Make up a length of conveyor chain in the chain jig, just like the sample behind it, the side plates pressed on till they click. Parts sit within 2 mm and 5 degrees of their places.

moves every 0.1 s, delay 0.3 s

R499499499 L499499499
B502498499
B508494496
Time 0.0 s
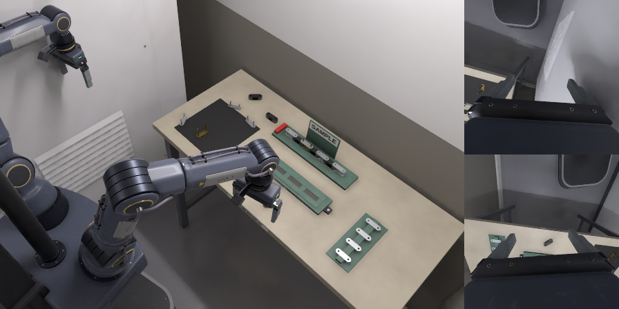C552 R519750398500600500417500555110e452671363 L370740520500600500417500555110e324671457

B516489493
B525483490
B532478487
B538474483
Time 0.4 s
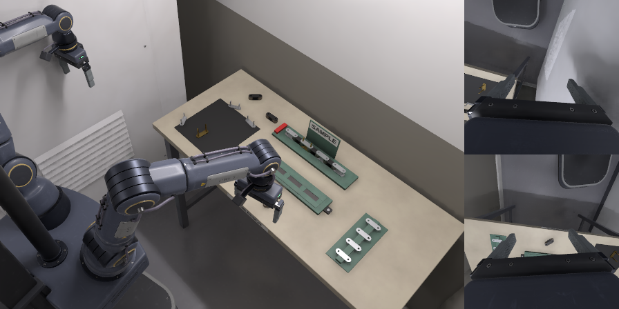C552 R523750398500600500417500556110e456671364 L375739521500600500417500556110e329671460

B544469481
B547466479
B551463477
B554462476
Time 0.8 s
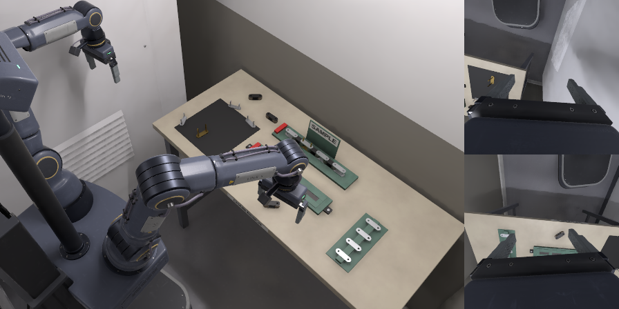C552 R542750398500600500420500560110e474671367 L401740528500600500420500560110e351671469

B555461476
B553462477
B553463477
B550465478
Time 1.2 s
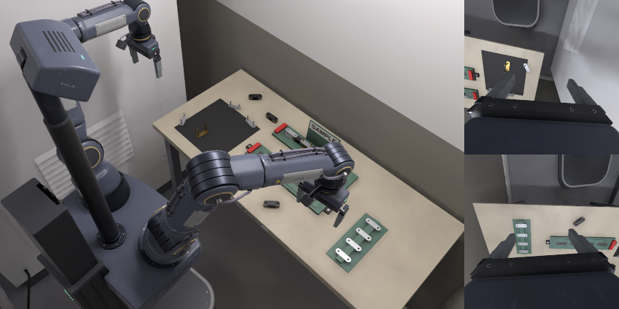C552 R570750396500600500425500566110e499671370 L438740536500600500425500566110e384671480

B546467480
B541471482
B535475485
B530479487
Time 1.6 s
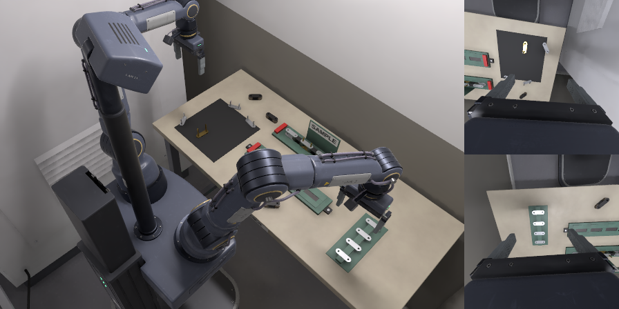C552 R593750392500600500429500570110e517671370 L470740540500600500429500570110e408671487

B521485491
B513491494
L497500500
hold
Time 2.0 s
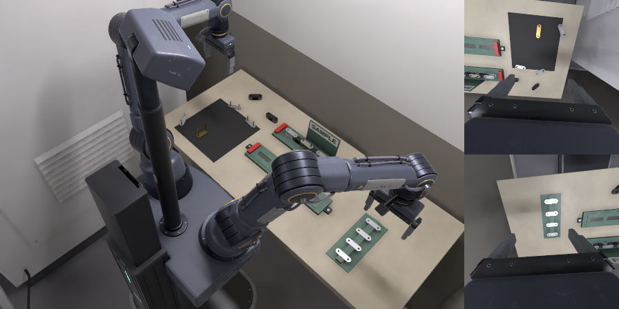C552 R610750388500600500432500573110e534671370 L493740541500600500432500573110e431671492

hold
hold
hold
hold
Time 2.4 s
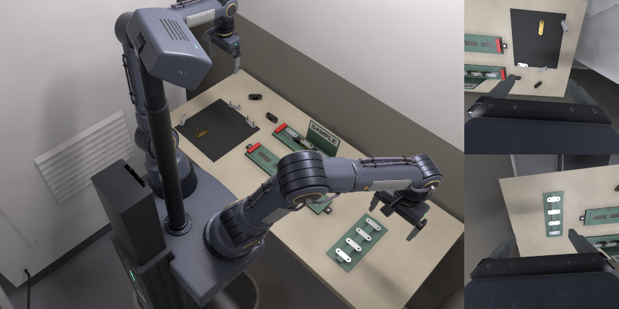C552 R611750388500600500432500574110e538671370 L496740542500600500432500574110e436671492

hold
R494511495500507500460 L490510499500497500460
R488526491500514500460 L481523500500494500460
R482539486500521500460 L472534500500490500460
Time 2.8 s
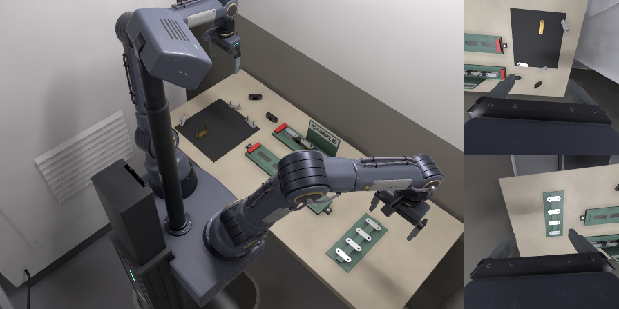C552 R612750388500600500432500574110e538671370 L496740542500600500432500574110e436671493

R479546483500526499460 L467541499500488500500
R478551481500528499460 L464545499500487500460
R479549482500527500466 L465544500501488499460
R480546483500526500500 L464545500501488500460
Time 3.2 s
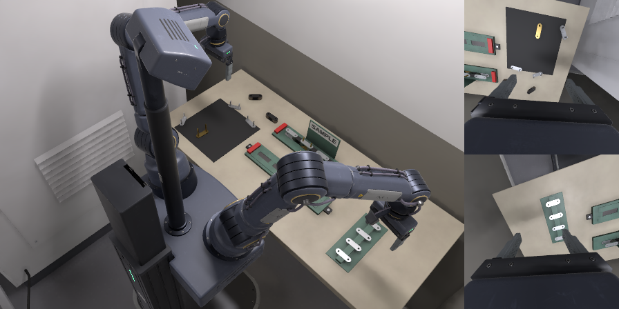C552 R605766382500600500458500591071e537671369 L485754542500600500423500564089e432671490

R483538486500521500500 L464544499500488500460
R488528491500514500500 L463545498500487500460
R495516496500507499500 L465542499500487500473
R498507498 L468540499500488500500
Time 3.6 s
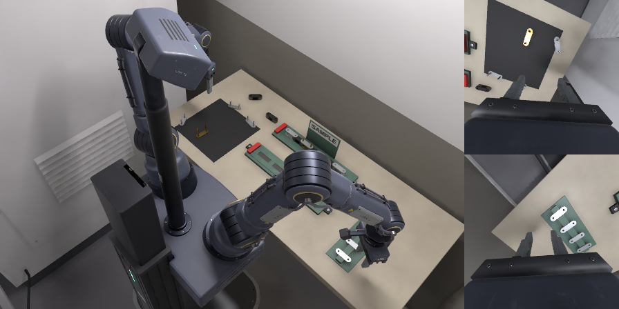C552 R597785376500600500491500600037e540672370 L472772542500600500414500550060e430671490

R498501499500501500500 L473534499500491500500
R499499500 L482525499501494500500
L491515500501497500500
L497507499
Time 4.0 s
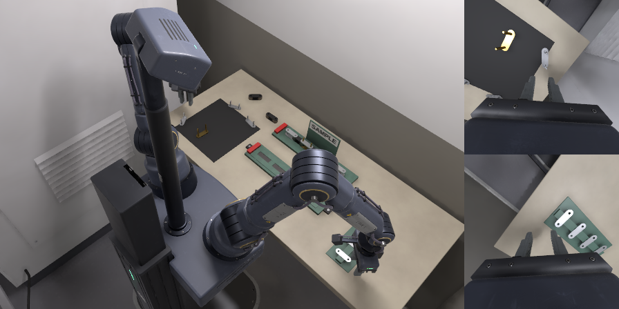C552 R595791374500600500502500600037e544673372 L456792542500600499405500532026e433674497

L499502499500499500500
hold
hold
hold
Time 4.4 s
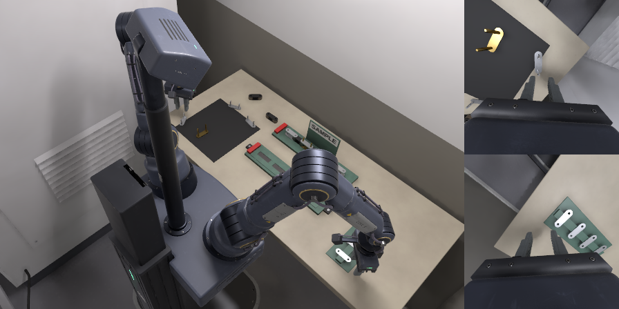C552 R595791375500600500502500600037e544673372 L454797542500600500404500529026e434675500

hold
hold
R499499498 L500498500
hold
L499499499
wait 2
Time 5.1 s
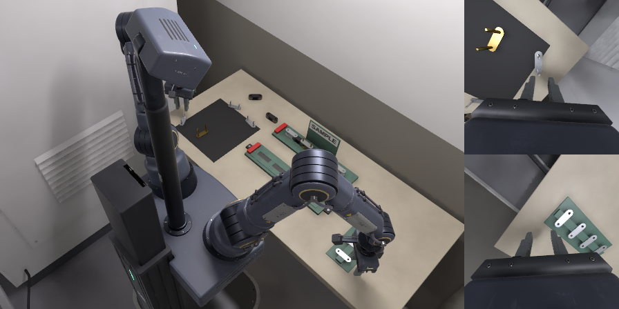C552 R595791374500600500502500600037e544673372 L454796542500600500404500529026e434675500

L502506495500497500500
L505513492500495500500
L503517494500496500500
L500518497
L499515499
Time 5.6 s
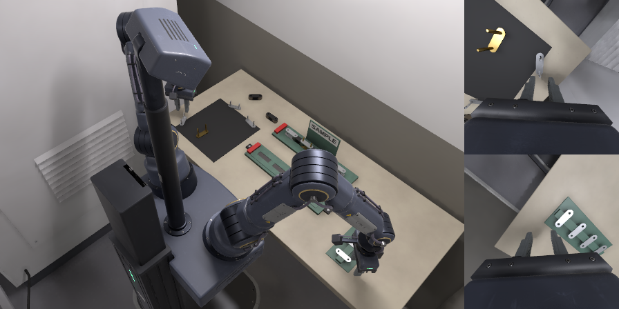C552 R595791374500600500502500600037e544673372 L455798540500600500403500526026e434675500

L499509500
L499504499
hold
hold
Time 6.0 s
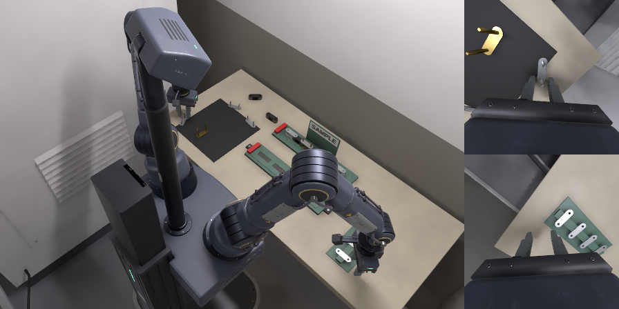C552 R595791374500600500502500600037e544673372 L456805539500600500403500523026e438678506

L500499500500500500474
hold
hold
hold
hold
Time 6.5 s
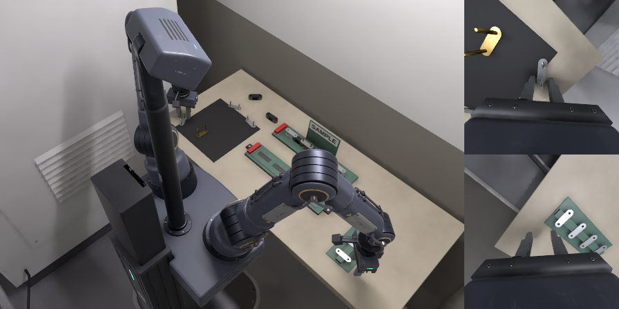C552 R595791374500600500502500600037e544673372 L456806539500600500403500523026e439678507

hold
hold
hold
L499493499
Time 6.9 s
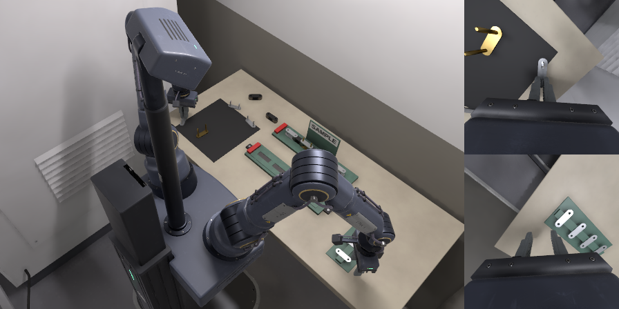C552 R595791374500600500502500600037e544673372 L456806539500600500403500523005e439678507

L501484498500502500500
L512471490500511499500
L525462480500521499500
L536471471499524499500
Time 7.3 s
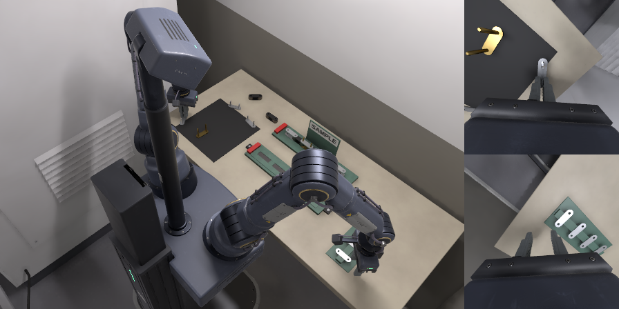C552 R595791374500600500502500600037e544673372 L456804539500600500403500524004e438678506

L544484465499525499500
L547493463499526499500
L548496461499526499500
L548497461498526500500
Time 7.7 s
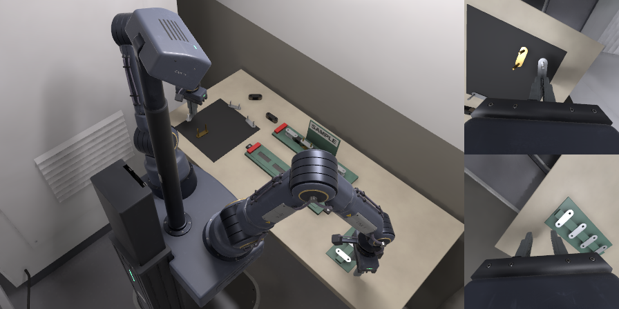C552 R595791374500600500502500600037e544673372 L471791528501600499417501556004e434672494

L548497462498525500500
L548498462498525499500
L547498462498525499500
L547497463499525499500
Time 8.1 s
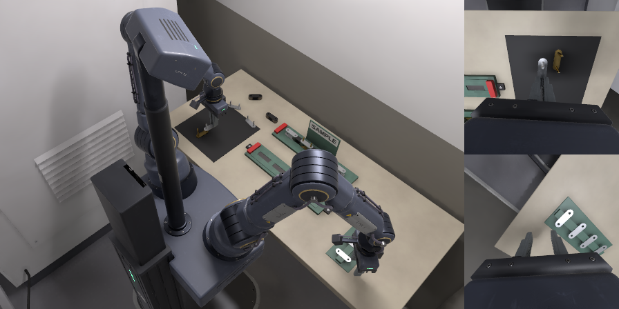C552 R595791374500600500502500600037e544673372 L493789511500600497445502584004e442672496

L548497463499525499500
L548497461498526500500
L547497462498526500500
L547497463499525499500
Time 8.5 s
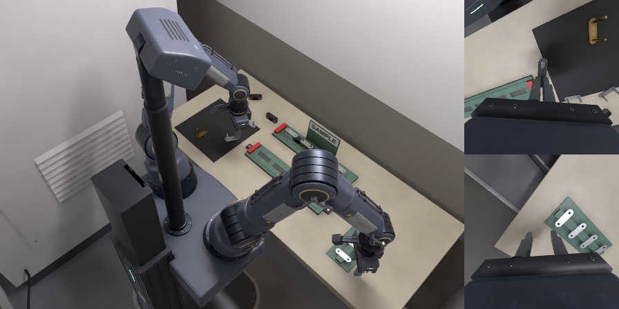C552 R595791374500600500502500600037e544673372 L511788496499600496476504597004e453674498

L548497462499525499500
L547497463499525500500
L547498463499526500500
L545502464499525500500
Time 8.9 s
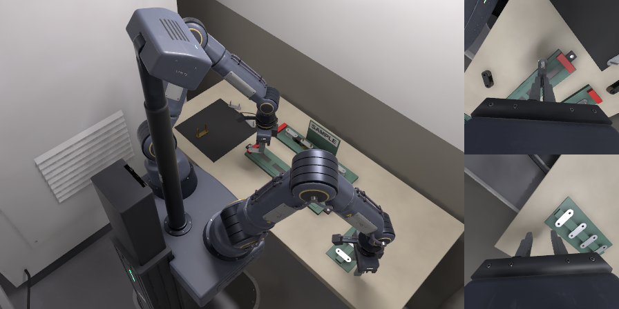C552 R595791374500600500502500600037e544673372 L533787479497600495516506599004e472679498

L545508464499525500500
L536518471499523500500
L524526481499519500500
R498499501 L512525490499513500500
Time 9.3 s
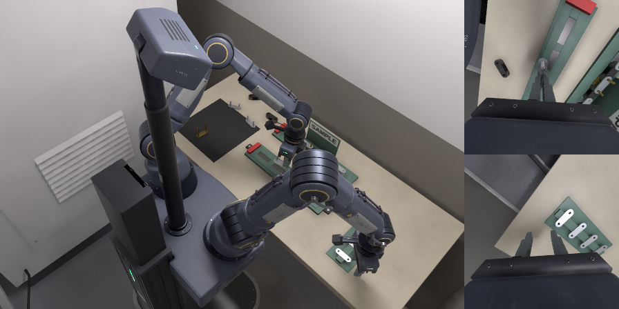C552 R595791374500600500502500600037e544673372 L554787463494600495552508585004e492688493

L503517498500506499500e510513501
L499508501500502499500
hold
hold
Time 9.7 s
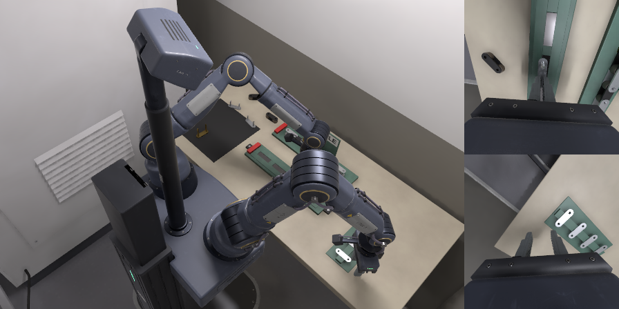C552 R595791374500600500502500600037e544673372 L563797455491600496572509569004e506700488

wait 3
L498499500
L497499501
hold
hold
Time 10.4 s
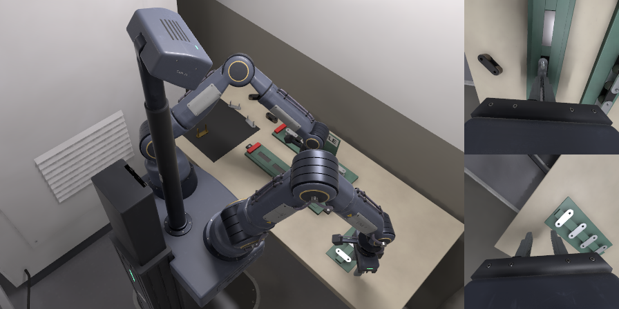C552 R595791374500600500502500600037e544673372 L563799456492600496572509569004e507701489

hold
L499506501500501500500
L498512502500502500500
L499510502
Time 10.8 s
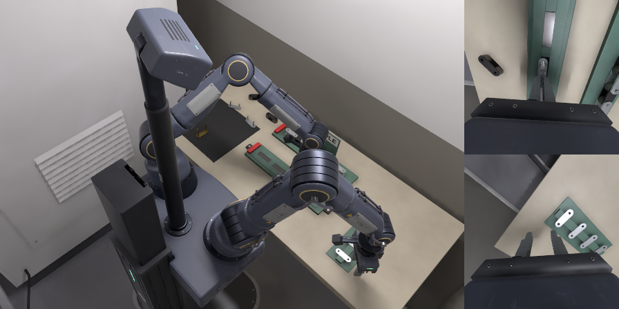C552 R595791374500600500502500600037e544673372 L563799456492600496572509569004e507701489

L501504501
L502501500
L502500500501500499500
L501499500502500494500
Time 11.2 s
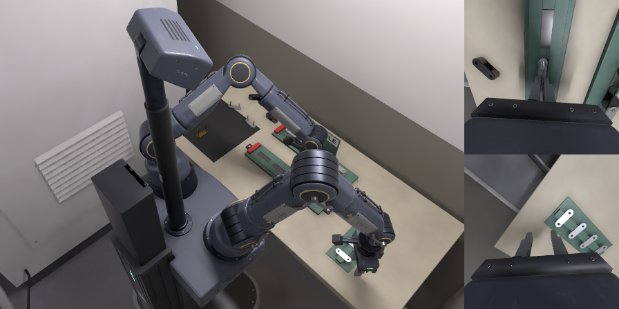C552 R595791374500600500502500600037e544673372 L563803456492600496573509567004e508703490

L500500500502500490518
L500500501501500492500
L500499501
hold
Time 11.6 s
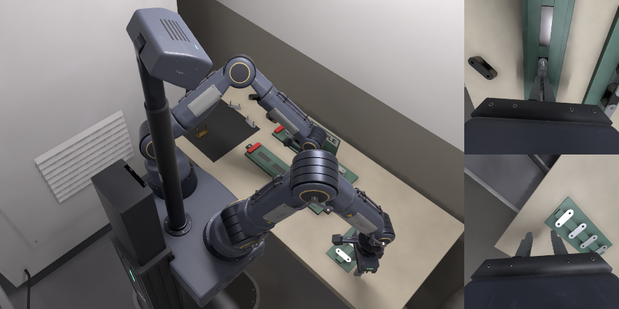C552 R595791374500600500502500600037e544673372 L564803456497600497574504567004e508702489

hold
hold
hold
hold
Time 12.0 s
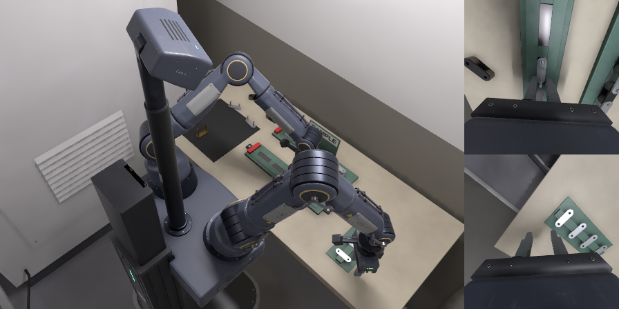C552 R596791374500600500502500600037e544673372 L564803456502600498574500567022e506700489

hold
L499485500500500500504
L495471502500498500500
L479472514501490500500
L461481528501481500500
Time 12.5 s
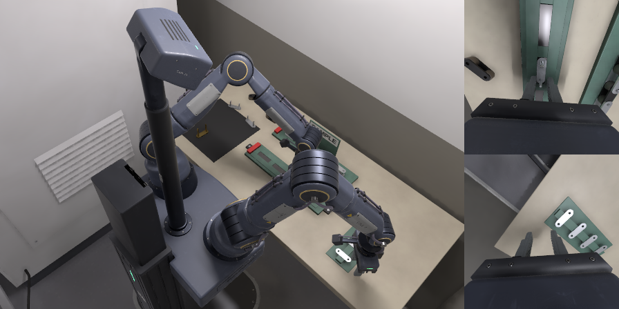C552 R595791374500600500502500600037e544673372 L564803456501600498574500567022e506700489

L451488536500476500500
L448494538500474500500
L449497537500475501500
L449497537500475501500
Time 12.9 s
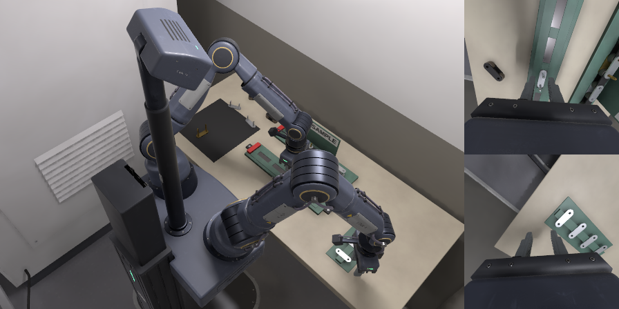C552 R595791374500600500502500600037e544673372 L550792467502600499555499583026e490687493

L448497537500475501500
L448497537500475501500
L449497537500475501500
L450497537500476501500
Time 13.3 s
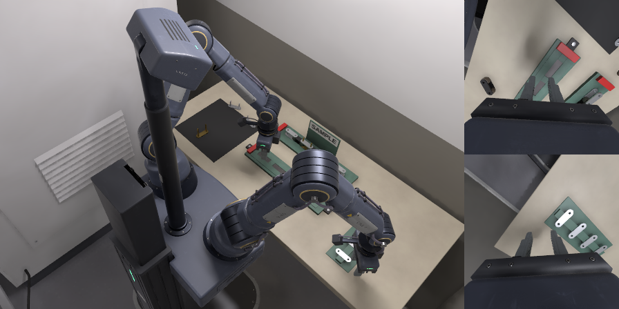C552 R595791374500600500502500600037e544673372 L528790483502600500519500598026e471678497

L449497537500476501500
L448497537500475501500
L448498537500475501500
L449499536500476501500
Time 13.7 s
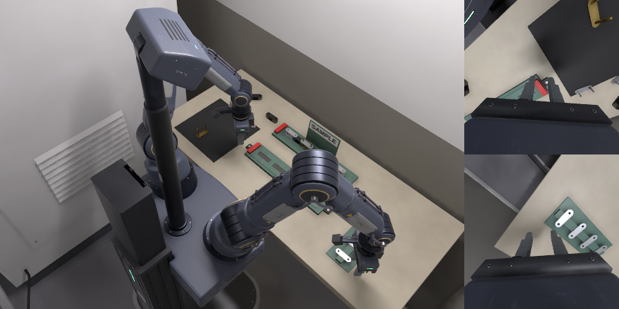C552 R595791374500600500502500600037e544673372 L506789500501600500482500598026e452673497

L455501533500478501500
L462504528501481501500
L477508517501488500500
L490511506500494500500
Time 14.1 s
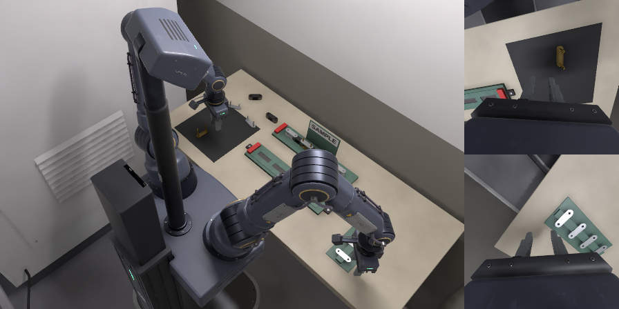C552 R595791374500600500502500600037e544673372 L486789514501600500451501587026e440672495

L497507502
hold
hold
hold
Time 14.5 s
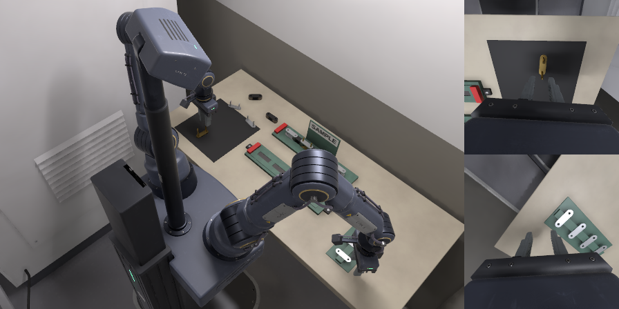C552 R595791374500600500502500600037e544673372 L478793520500600500437501578026e437672495

hold
hold
hold
L500500499
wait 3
L500520501
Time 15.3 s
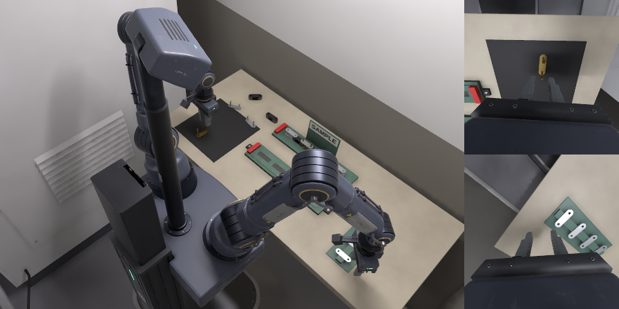C552 R595791374500600500502500600037e544673372 L478793520500600500437500578026e437672495

L500538502
L500531501
L499514500
L499504499
